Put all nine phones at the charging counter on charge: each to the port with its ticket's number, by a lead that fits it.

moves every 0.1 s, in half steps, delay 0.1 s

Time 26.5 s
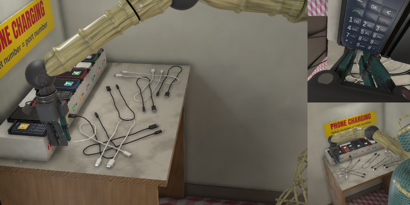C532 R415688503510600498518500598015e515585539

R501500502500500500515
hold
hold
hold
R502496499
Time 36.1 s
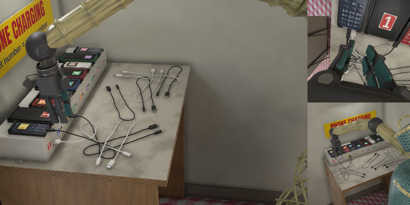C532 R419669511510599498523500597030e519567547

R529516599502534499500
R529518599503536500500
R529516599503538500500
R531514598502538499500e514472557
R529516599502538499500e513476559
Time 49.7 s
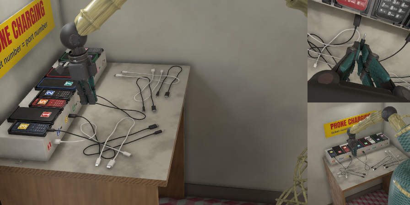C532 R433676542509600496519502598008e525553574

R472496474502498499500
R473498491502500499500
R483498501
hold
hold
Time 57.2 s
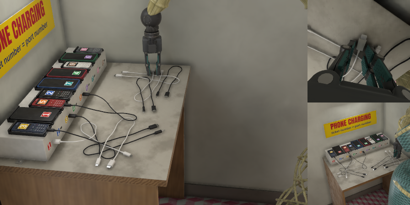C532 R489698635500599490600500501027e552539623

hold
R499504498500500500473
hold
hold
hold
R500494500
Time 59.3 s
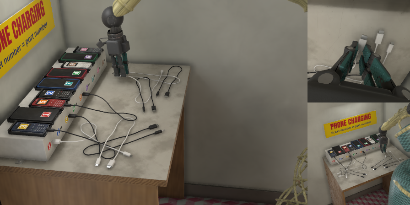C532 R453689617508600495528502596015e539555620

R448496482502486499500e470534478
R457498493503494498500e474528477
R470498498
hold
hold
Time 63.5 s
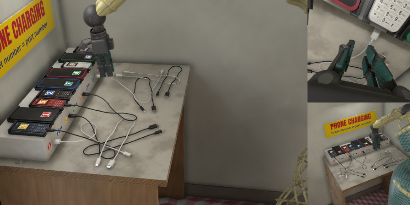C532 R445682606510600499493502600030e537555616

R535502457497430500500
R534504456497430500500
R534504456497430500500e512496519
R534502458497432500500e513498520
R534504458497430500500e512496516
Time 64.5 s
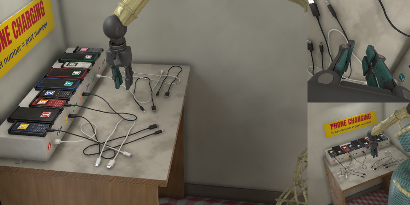C532 R463685583505600507402503518030e543551622

R535506454501430502500
R539506452500432503500
R537510453500444503500
R535514457501464502500
R527520466501482502500e490500485
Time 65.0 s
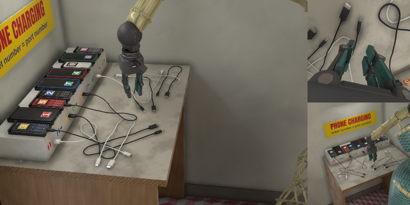C532 R473687571497600508408501460030e544549621

R515528480502494503500e488506484
R507524492
hold
R502500499500500500500
hold
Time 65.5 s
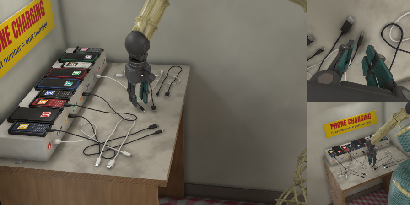C532 R475692567495599509410500455030e542550619

hold
R500514500500500500491
R501528502
R503530500
R503522500
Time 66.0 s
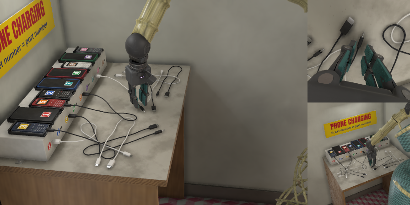C532 R476696567495599509411500455021e540552617

R503512500
hold
hold
R502506499500500500490
R502506499500500500490
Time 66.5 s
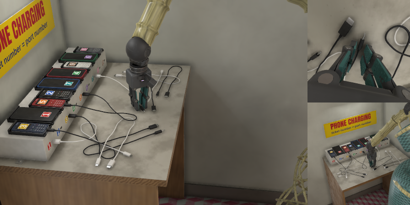C532 R476697567495599509411500455021e540552618

R502506499500500500490
R499504498500500500490
hold
hold
R500494500
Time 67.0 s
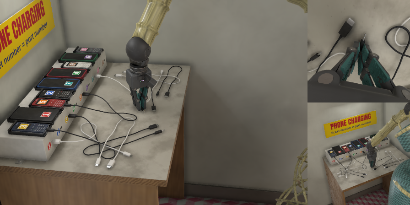C532 R476697567496600509411500455008e540553618

R498480501
R493466511501506502500
R484462525501516502500e518488519
R477468536500532503500
R472478542498552504500
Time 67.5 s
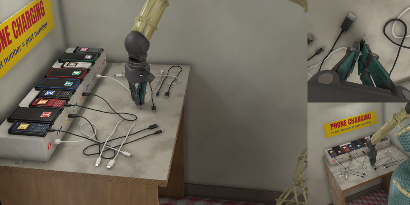C532 R474692570495599510408499460008e542550620

R471482543498564504500
R475482540498568504500e504492499
R476480537498568504500e504492499
R475482540500568503500e501490492
R477486538500568503500e499490488
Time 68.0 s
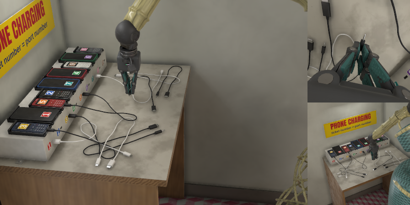C532 R466686583498600509403496523008e545547621

R476486537500568503500e499492488
R477484538500570503500e498496491
R477482538498570501500
R477484538498568501500
R476484537500568500500
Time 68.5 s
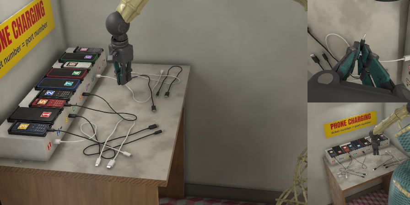C532 R460682593503600508437496577008e544546618

R476484537500568500500
R474484535497568500500e495506497
R471486538497568500500e494512502
R466486542497566500500
R461486538499552498500
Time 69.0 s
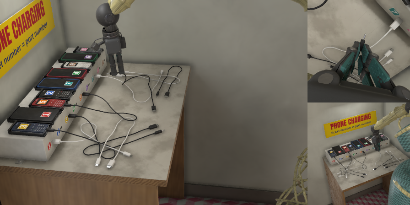C532 R452678604507600502496498600008e542548617

R456486532499534498500
R456490525499516498500
R458496515498504497500
R471500508
R486498501500500500500
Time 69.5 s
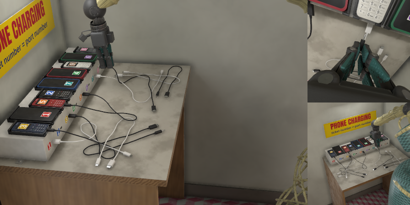C532 R442676611510599498518500598008e538554616

R499496498
hold
hold
R493500495
R487500493
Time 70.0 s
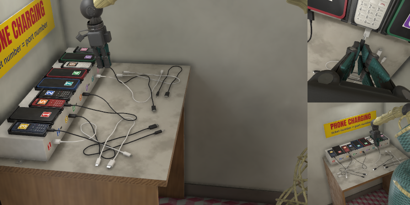C532 R440676611510599498518500598008e537555615

R488498494
R489498499500500500500
R490500500
R491500502
R488498501
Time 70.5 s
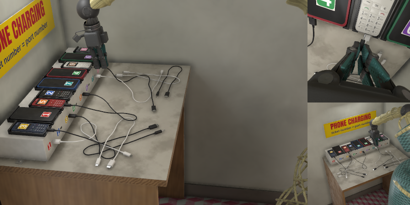C532 R437676611511599498518500598008e535558613

R488498501
R487500500
R486500501
R486500501500500503500
R484500502
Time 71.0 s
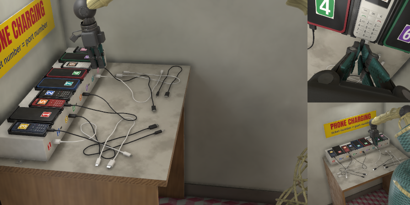C532 R434676611511599498518500598008e533560612

hold
hold
R494500499
R500500500
hold
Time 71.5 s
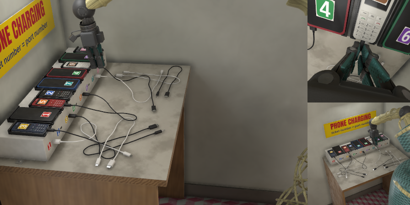C532 R434676611511599498518500598008e533560612

hold
R499498498500500500522
hold
R500500497
hold
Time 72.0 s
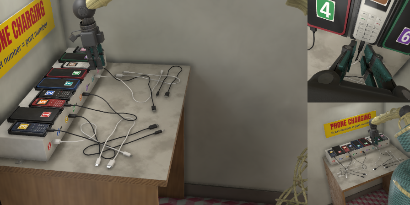C532 R433676611510599498518500598031e533560612

R502494499
R507478499
R514464499e517474512
R528466503500504500500e524468517
R540478509502510499500e528466519
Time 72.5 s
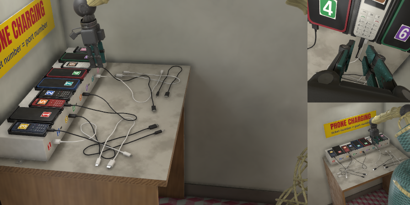C532 R435672611510599498518500598030e535557613

R555496515502522499500
R567508521503536500500
R579516527503552500500
R586518529504564499500
R587522531503570498500
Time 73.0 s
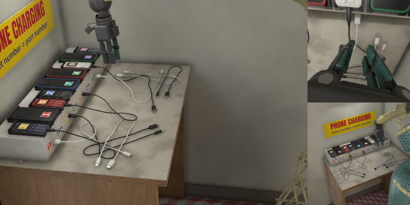C532 R453672617509600497550498587030e546543619

R586522529502570499500
R586522529503572500500e537460504
R586520529503572500500e534462501
R588522528500572500500
R588522528500570500500
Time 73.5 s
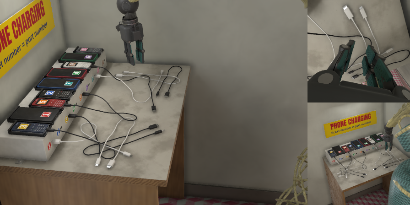C532 R474678624506600494590497543030e554534620

R583524529501562502500
R577526526500552503500
R564530521498536501500
R551530516498520501500
R530534509498508501500
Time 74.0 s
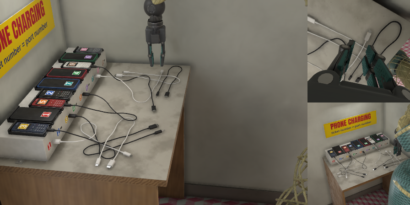C532 R496686631500600491599499490030e561528621

R514534502497502502500
R503520500
R500506500
hold
hold
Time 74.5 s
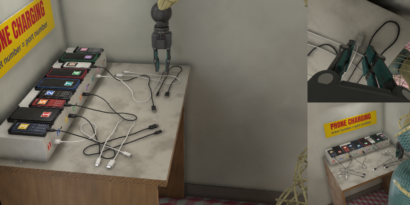C532 R499692633499599489599500488030e560531624

hold
hold
R499514498500502500494
R496526498500504500500e484520505
R494530499e484522505
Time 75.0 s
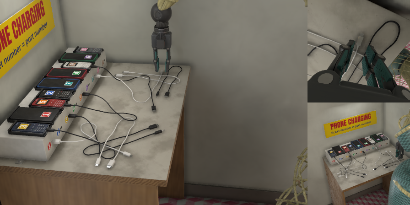C532 R499694632499599489599500487024e559533625

R494522499e488518504
R499510498e494508502
Re498502501
hold
hold
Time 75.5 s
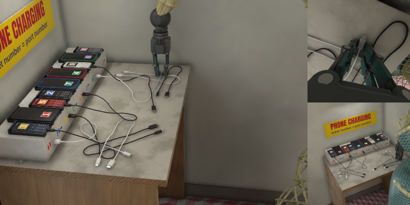C532 R498698632499599489599500486024e557535625

R502504499500500500490
R502504499500500500490
R502504499500500500490
R502502499500500500487
hold
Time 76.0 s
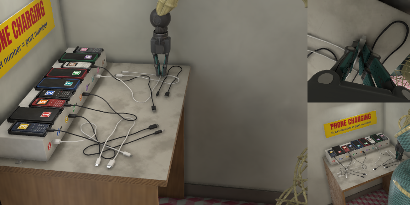C532 R498698632499599490599500486012e557535625

hold
R502498499
R502480499
R500460500
R500452497
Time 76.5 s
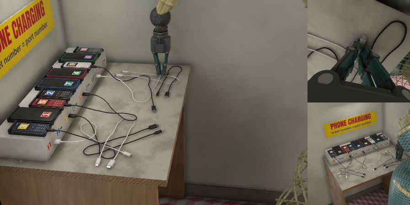C532 R498694632499599489599500486011e559533624

R495456491501496502500e519474492
R480466478501490502500e507484487
R462472464500484500500e492492481
R444476445500468500500e481502476
R433478431501452502500e476508479
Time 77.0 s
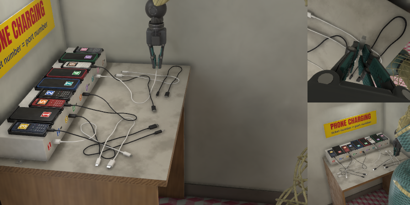C532 R492685627499599490600501496011e561528621

R429480426501444504500
R428480424499442506500
R428480424500440503500
R425480424500440503500
R425480424500440503500
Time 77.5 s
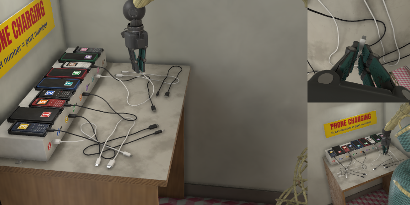C532 R471679605502600491585503553011e551533614

R428480424500440503500e465532484
R428480424501438502500e464534483
R428480424501440502500
R428480424500442500500
R430480427500446500500
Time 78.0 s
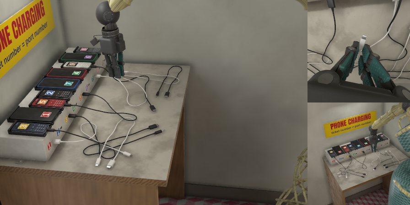C532 R451674585506600493543503590011e540543607

R435484434500456500500
R444490442502470499500
R459496454502484499500
R468504466502492499500
R479514483
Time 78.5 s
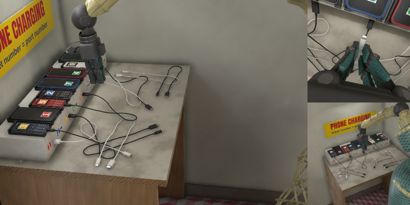C532 R437672571509600497518502598011e531551596

R485522497502500499500
R480518503502500499500
R472508504e485528494
R483500501e488520497
R494498499e497506500
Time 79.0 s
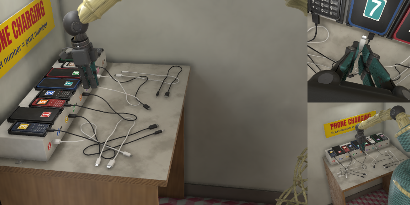C532 R431676571510599498518501598011e527557593

Re499500498
hold
R500500500502500499500
R497498500
R492498499
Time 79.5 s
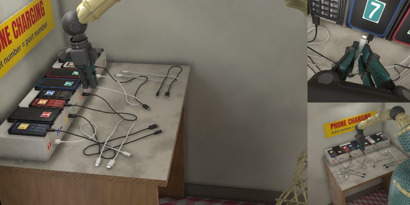C532 R431675571510599498518500598011e527558593

R489498499
R492500499
R491498502
R491498502
R490498500501500502500
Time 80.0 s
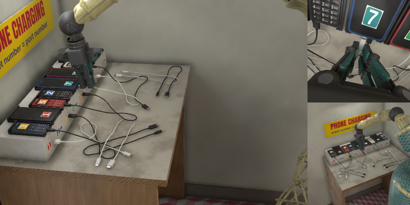C532 R428675571511599498518500598011e525560592

R487498500
R486496501501500504500
R486498501
R487498503
R488498501
